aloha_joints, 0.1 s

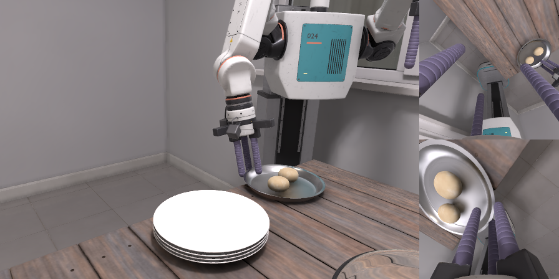R joints 144 6 -25 125 -129 31 76, 479 -376 22, 16 17 -97, 30 -95 -12, 31. L joints 138 -13 32 59 16 -95 64, 657 -73 300, 0 0 -100, 0 -100 0, 116. Torso joints 637. Camera 1183 -636 332, -93 20 -30, 21 98 3
[2.416, -0.220, 0.565, 1.028, 0.279, -1.667, 1.109, 1.00, 2.505, 0.111, -0.435, 2.174, -2.246, 0.539, 1.335, 0.27, 0.637]

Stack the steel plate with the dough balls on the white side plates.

[2.416, -0.221, 0.565, 1.030, 0.278, -1.664, 1.109, 1.00, 2.536, 0.244, -0.436, 2.183, -2.182, 0.519, 1.195, 0.27, 0.638]
